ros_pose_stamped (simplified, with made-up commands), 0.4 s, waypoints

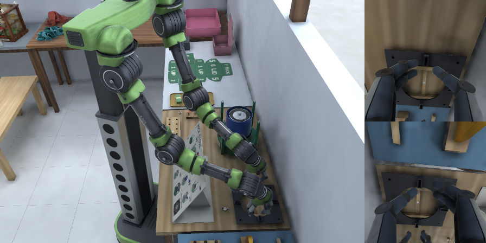R 644 -192 83, -1 0 -100, -84 -54 1, 30, tips 0 -24 145, 12 23 147, -12 23 147. L 590 -18 70, -1 0 -100, 93 36 -1, 29, tips 0 24 145, 12 -23 146, -12 -23 146. Base. Camera 662 -1061 1327, -29 70 -65, 93 36 -4
right_pose: {position: {x: 0.6441, y: -0.1923, z: 0.0830}, orientation: {x: 0.876, y: -0.482, z: -0.005, w: 0.002}}
right_gripper: {position: 0.0302}
right_thumb: {thumb_x: 0.0000, thumb_y: -0.0240, thumb_z: 0.1452}
right_index: {index_x: 0.0115, index_y: 0.0234, index_z: 0.1467}
right_middle: {middle_x: -0.0115, middle_y: 0.0231, middle_z: 0.1470}
left_pose: {position: {x: 0.5904, y: -0.0184, z: 0.0702}, orientation: {x: -0.565, y: -0.825, z: 0.002, w: 0.002}}
left_gripper: {position: 0.0294}
left_thumb: {thumb_x: 0.0000, thumb_y: 0.0236, thumb_z: 0.1452}
left_index: {index_x: 0.0115, index_y: -0.0226, index_z: 0.1462}
left_middle: {middle_x: -0.0115, middle_y: -0.0232, middle_z: 0.1465}
base: {forward: 0.0000, left: 0.0000, turn_left: 0.000}

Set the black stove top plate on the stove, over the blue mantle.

right_pose: {position: {x: 0.6570, y: -0.1849, z: 0.0660}, orientation: {x: 0.878, y: -0.479, z: 0.001, w: 0.002}}
right_gripper: {position: 0.0306}
right_thumb: {thumb_x: 0.0000, thumb_y: -0.0241, thumb_z: 0.1452}
right_index: {index_x: 0.0115, index_y: 0.0232, index_z: 0.1467}
right_middle: {middle_x: -0.0115, middle_y: 0.0232, middle_z: 0.1469}
left_pose: {position: {x: 0.5910, y: -0.0167, z: 0.0664}, orientation: {x: -0.562, y: -0.827, z: -0.001, w: 0.000}}
left_thumb: {thumb_x: 0.0000, thumb_y: 0.0234, thumb_z: 0.1448}
left_index: {index_x: 0.0115, index_y: -0.0222, index_z: 0.1462}
left_middle: {middle_x: -0.0115, middle_y: -0.0231, middle_z: 0.1465}
